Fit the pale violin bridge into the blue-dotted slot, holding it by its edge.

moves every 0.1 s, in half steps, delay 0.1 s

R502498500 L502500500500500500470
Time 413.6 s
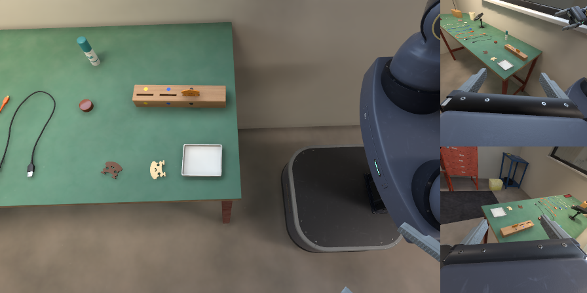C568 R523598383443534425419463545110e614532399 L551604252438533571574495567110e629529247

L494502513498502502500
L484506532496506503500
L476510549489512507500
L471514559482522512500
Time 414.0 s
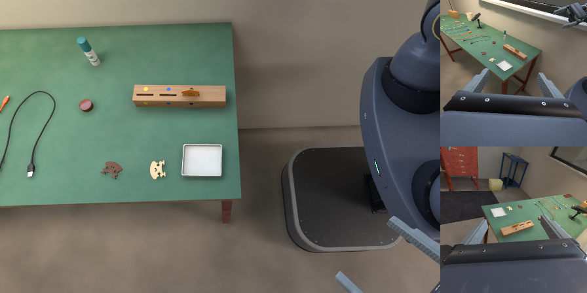C568 R523597383443534425419463545110e614532399 L548605257440534572577498564092e629529247

L470516561476530517500
L471516559469536520500
L473512553467540522500
L476512547469542524500
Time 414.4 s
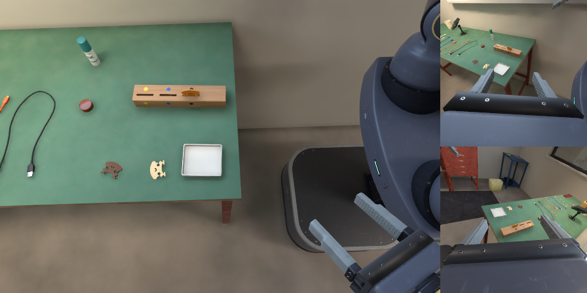C568 R523597383443534425419463545110e614532399 L542608270453542578588520542080e626531241

L478512544471542527500
L479512542471542527500
L481510542471542527500
L481512542472544527500
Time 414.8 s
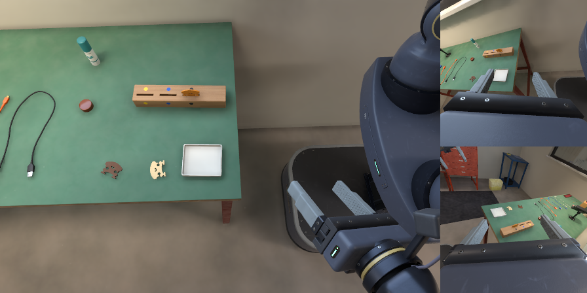C568 R523597383443535425419463545110e614532399 L536611280470553579590543506080e618533234

L481512542474544527500
L479512542476544527500
L481512542477544525500
L481512542477546525500
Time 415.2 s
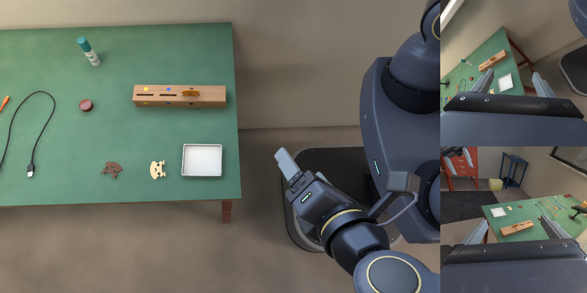C568 R523597383443535425419463545110e614532399 L531614289484563576575558468080e608537230

L481512542478546528500
L481512538480544528500
L481512538480546528500
L481514540481548526500
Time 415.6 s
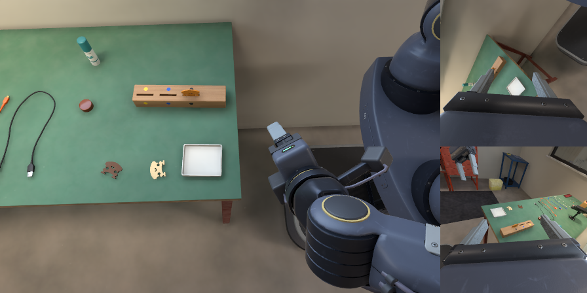C568 R523597383443535425419463545110e614532399 L527617298496573568545562436080e596540229

L481514540481548526500
L481514538483546526500
L483514536483548526500e447522520
L483514536483550526500
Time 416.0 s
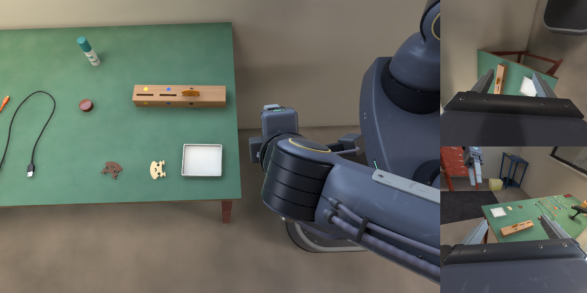C568 R523597383443534425419463545110e614532399 L522620307504582557506557418080e583544233

L481512536485548524500
L481512536485548524500
L483514536485550524500
L483514536485550524500
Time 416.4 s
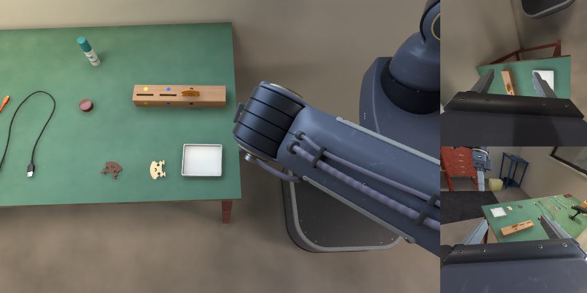C568 R523597383443534425419463545110e614532399 L518624315508589545465544418080e572549239

L484514534485550522500
L484514532485550522500
L484514532485550522500
L486514531485550522500
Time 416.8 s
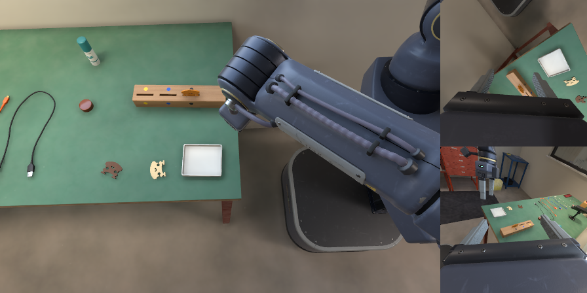C568 R523598383443534425419463545110e614532399 L514627322507595531429526435080e564553249

L486514531487552521500
L484514528485552520500
L484514528485552520500
L486514529486552518500
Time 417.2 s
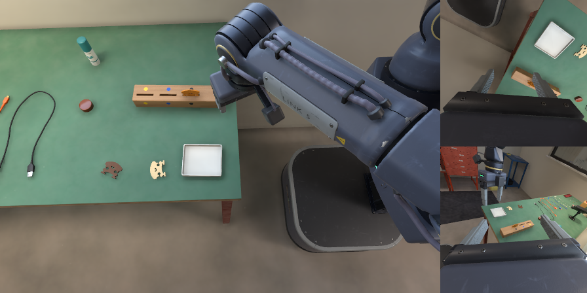C568 R523598383443534425419463545110e614532399 L510631329501598519406508466080e559556258

L486514529485552520500
L487514527485552520500
L487514525484554518500
L487516525484552518500
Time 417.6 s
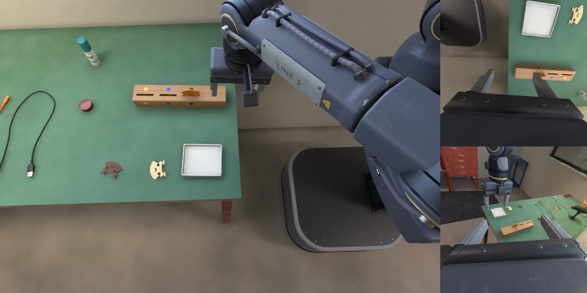C568 R523598383443534425419463545110e614532399 L506634336493599509400492506080e555559267

L487516523484552518500e488516529
L489514521484552518500
L489514521484552518500
L489514521484552518500
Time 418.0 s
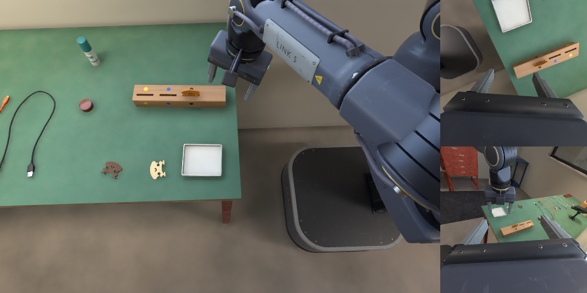C568 R523598383443534425419463545110e614532399 L503638341482598501413483546080e553562274

L489514521482554518500
L490514519482552518500
L490514517482550516500
L490516517480552516500
